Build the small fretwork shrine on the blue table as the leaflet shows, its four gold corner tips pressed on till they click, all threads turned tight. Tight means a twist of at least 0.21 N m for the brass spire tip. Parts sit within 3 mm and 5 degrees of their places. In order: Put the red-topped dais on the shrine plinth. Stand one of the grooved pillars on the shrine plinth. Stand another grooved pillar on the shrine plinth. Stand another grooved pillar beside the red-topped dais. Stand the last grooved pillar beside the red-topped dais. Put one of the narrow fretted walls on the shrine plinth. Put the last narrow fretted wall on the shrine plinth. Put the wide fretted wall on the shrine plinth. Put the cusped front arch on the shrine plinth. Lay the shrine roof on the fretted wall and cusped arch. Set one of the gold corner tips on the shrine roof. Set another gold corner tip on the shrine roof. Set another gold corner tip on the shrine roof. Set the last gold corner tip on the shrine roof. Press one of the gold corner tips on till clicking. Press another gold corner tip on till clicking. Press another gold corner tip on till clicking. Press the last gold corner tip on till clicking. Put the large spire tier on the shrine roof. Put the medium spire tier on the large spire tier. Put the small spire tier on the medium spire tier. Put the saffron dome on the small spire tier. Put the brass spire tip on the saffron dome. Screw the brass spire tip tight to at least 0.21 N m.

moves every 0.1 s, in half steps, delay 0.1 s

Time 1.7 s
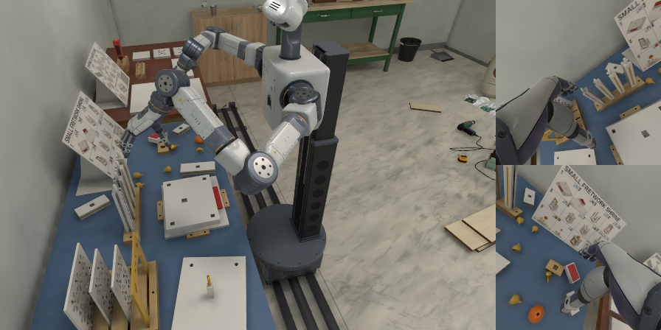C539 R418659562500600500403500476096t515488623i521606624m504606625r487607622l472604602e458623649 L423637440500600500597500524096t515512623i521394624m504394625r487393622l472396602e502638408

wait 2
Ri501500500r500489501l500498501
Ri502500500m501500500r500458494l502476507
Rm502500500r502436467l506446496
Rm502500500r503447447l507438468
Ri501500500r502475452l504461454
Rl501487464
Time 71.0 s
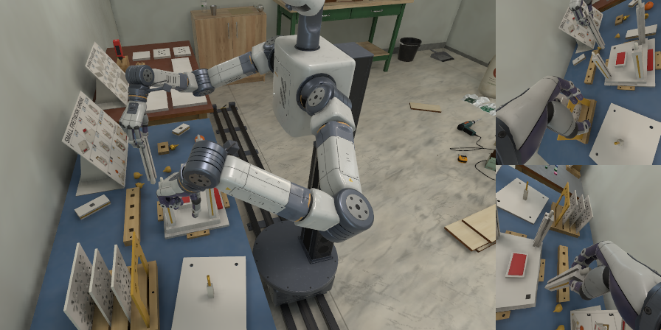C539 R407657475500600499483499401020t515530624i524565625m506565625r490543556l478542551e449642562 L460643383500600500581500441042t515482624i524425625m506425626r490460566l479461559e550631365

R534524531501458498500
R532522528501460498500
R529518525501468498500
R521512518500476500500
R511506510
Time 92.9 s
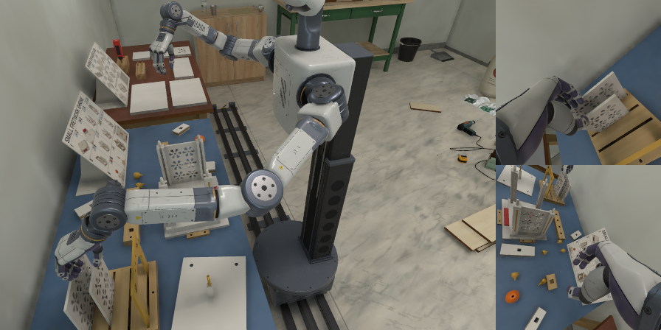C539 R414628567500600500456500410042t515518624i524575626m506575625r490540566l478540559e479627623 L400667360497600499599503514023t515473624i521435626m504434626r488434622l473431610e504630382

L497556509500502500500t500496500i500506500m500506500r500505500l500504500
L499550504t500491500i500505500m500506500r500506500l500505500
L499536502t500497500i500504500m500505500r500506500l500506500
L500518500t500497500i500505500m500505500r500505500l500506500
Lt500501500i500501500m500501500
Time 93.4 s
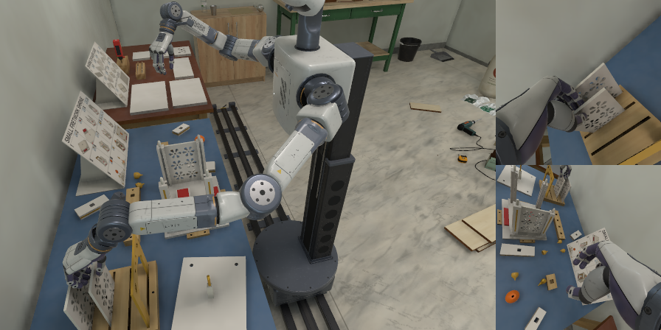C539 R414628567500600500456500410042t515518624i524575626m506575625r490540566l478540559e479627623 L399678362497600499599503513011t515466624i521439625m504440625r488440622l472438610e504635383

L500500500t500496499i499503499m500501499
Lt500497500i500505500m500505500r500505500l500505500
Lt500496500r500506500l500506500
Lr500506499l500506500
Lt499500500i500502499m500501499r500505499l500505500
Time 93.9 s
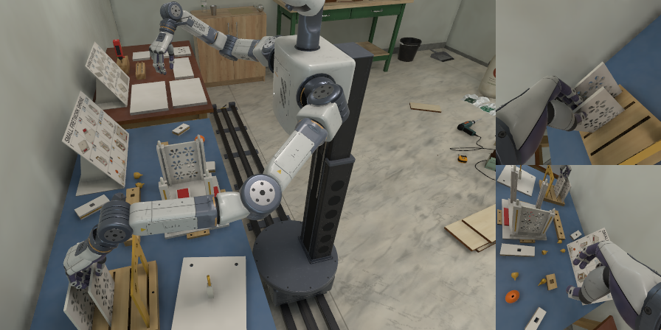C539 R414628567500600500456500410042t515518624i524575626m506575625r490540566l478540559e479627623 L399679362497600499599503513004t515464624i521445626m504446626r488447622l472445610e504636384

Lt500495499i499503499m500501499
Lt501490497i499505498m501502499r500502500
Lt501488496i499506498m501502499
Lr500502499
Lt501489497i500507498m500503499l500501500
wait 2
Lt501488496
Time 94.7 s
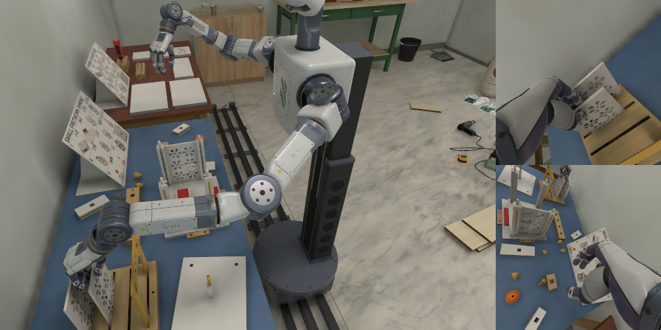C539 R414628567500600500456500410042t515518624i524575626m506575625r490540566l478540559e479627623 L399679362497600499599503513002t515463624i521446626m504447625r487449622l472450610e504636384

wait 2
L500488500t501489497
L500474500t501490497
L498452499i499506498r501502499
L500436500500504500500t500491497
L501410503500514500500
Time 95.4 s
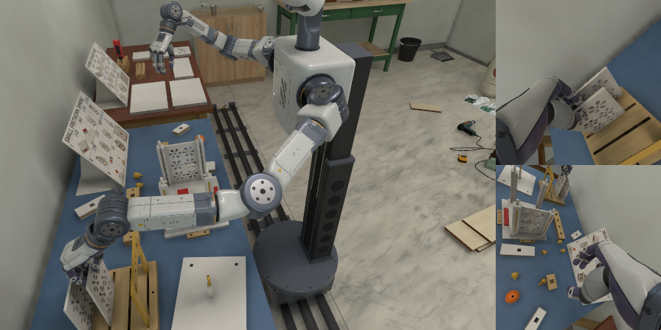C539 R414628567500600500456500410042t515518624i524575626m506575625r490540566l478540559e479627623 L399673362497600499599503513002t516463625i521445626m504447625r487449622l472450610e504634383

L502394505500526500500m500502499r500501500
L505386510500534500500
L510388519500538500500
L517392525500538500500e491442497
L520398533500540500500
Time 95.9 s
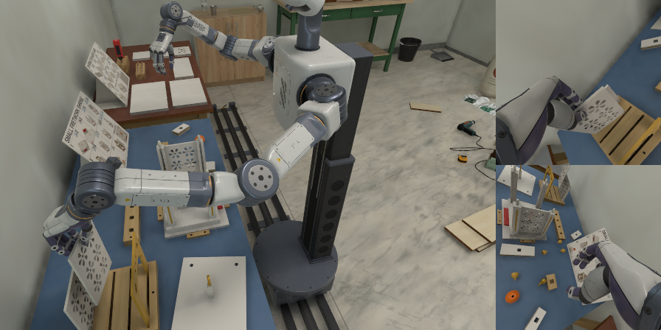C539 R414628567500600500456500410042t515518624i524575626m506575625r490540566l478540559e479627623 L400646364496600500599504487002t516463625i521445626m504447625r487450622l472450610e501623382

L528408542501540498500
L531422549501540498500
L535430557502540501500
L539438563502540501500
L546448569501540498500
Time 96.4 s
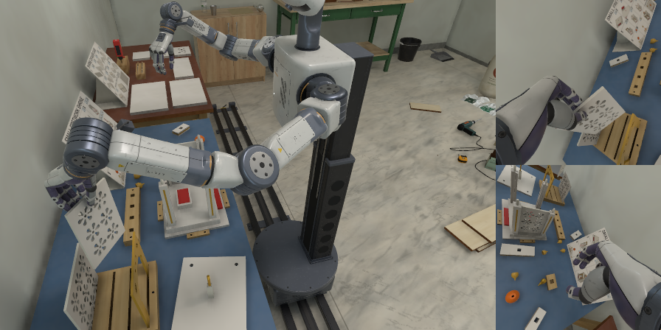C539 R414628567500600500456500410042t515518624i524575626m506575625r490540566l478540559e479627624 L408625377496600501589504454002t516463625i521445626m504447625r487450622l472450610e500613382

L550456575501542498500
L552464580501540498500
L555472583503540499500
L557480590503540499500
L560484593503540499500e508514494
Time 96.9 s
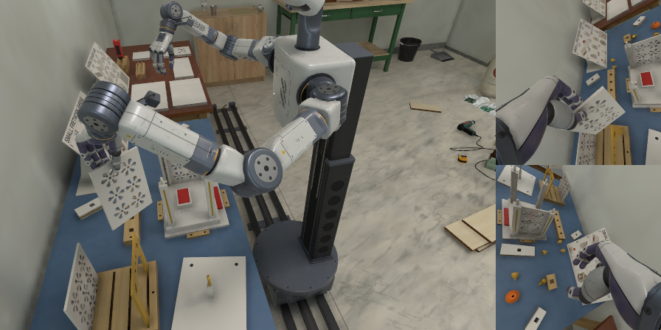C539 R414628567500600500456500410042t515518624i524575626m506575625r490540566l478540559e479627624 L421615396497600502567504426002t516463625i521445626m504447625r487450622l472450610e502614380

L560486595501540498500
L562488596501540498500
L561488598503540499500e497506503
L561488598503540499500e500496500
L562488596501540498500e492492506
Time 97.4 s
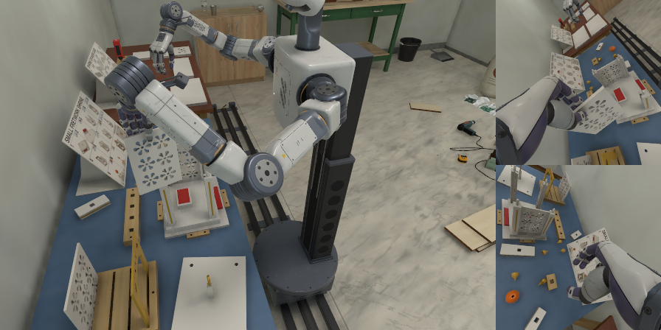C539 R414628567500600500456500410042t515518624i524575626m506575625r490540566l478540559e479627623 L436611420498600503537503407002t516463625i521445626m504447625r487450622l472450610e502616380

L558492593501538498500e492488506
L543510570503528499500e497496501
L525528543503518499500
L511528517
L502512505
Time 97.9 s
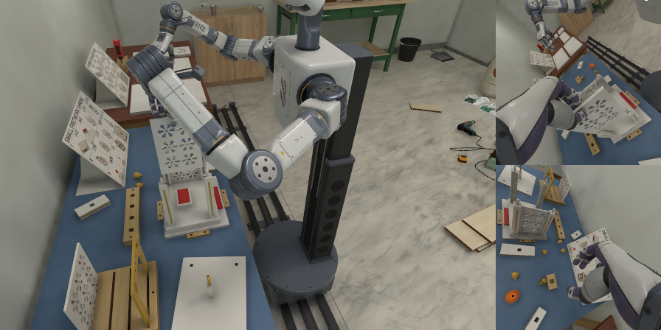C539 R414628568500600500456500410042t515518624i524575626m506575625r490540566l478540559e479627624 L447613438499600503512503401002t516463625i521445626m504447625r487450622l472450610e502616380

hold
hold
hold
hold
L501506503500504500500
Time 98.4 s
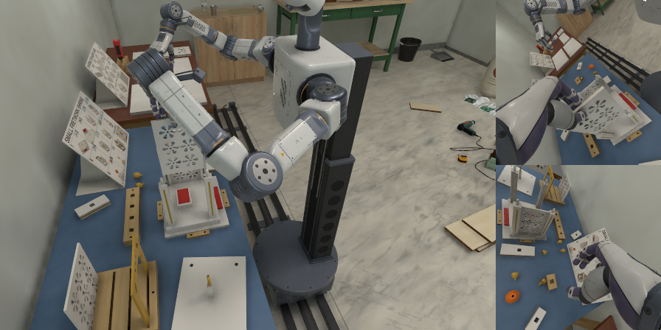C539 R414628567500600500456500410042t515518624i524575626m506575625r490540566l478540559e479627623 L447614438499600504512504401002t516463625i521445626m504447625r487450622l472450610e502617380

L502510507500506500500
L502508507
L501506504500502500500
L500514500
L500526500
